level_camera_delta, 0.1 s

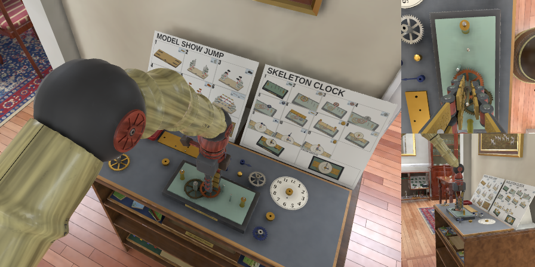R 40 812 475, 1 100 1, -46 1 -89, 12. Base. Camera 895, 1 77 64, 100 -1 0

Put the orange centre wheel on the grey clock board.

R500500500500500500495 B500500500
